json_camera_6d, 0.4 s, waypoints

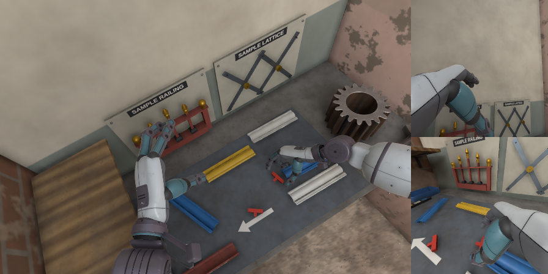R 289 147 987, -30 77 56, -66 -59 46, 47, tips 21 12 153, 22 104 155, 9 54 93. L -50 36 563, 46 -41 79, 52 84 14, 119, tips 21 14 152, 30 -130 154, 6 -130 154. Camera 1017, -16 -50 -85
{"right": {"position": [0.289, 0.147, 0.987], "rotation": [-0.687, 0.233, -0.689, -0.663, -0.589, 0.462], "gripper": 0.047, "thumb": [0.021, 0.012, 0.153], "index": [0.022, 0.104, 0.155], "middle": [0.009, 0.054, 0.093]}, "left": {"position": [-0.050, 0.036, 0.563], "rotation": [0.721, -0.348, -0.599, 0.521, 0.842, 0.139], "gripper": 0.119, "thumb": [0.021, 0.014, 0.152], "index": [0.030, -0.130, 0.154], "middle": [0.006, -0.130, 0.154]}}

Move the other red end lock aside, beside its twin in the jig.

{"right": {"position": [0.251, 0.188, 0.957], "rotation": [-0.562, 0.654, -0.506, -0.825, -0.407, 0.391], "gripper": 0.042, "thumb": [0.021, 0.014, 0.153], "index": [0.022, 0.102, 0.155], "middle": [0.009, 0.055, 0.094]}, "left": {"position": [-0.050, 0.036, 0.564], "rotation": [0.721, -0.348, -0.599, 0.522, 0.842, 0.138], "gripper": 0.119, "thumb": [0.021, 0.013, 0.152], "index": [0.030, -0.130, 0.154], "middle": [0.006, -0.130, 0.154]}}
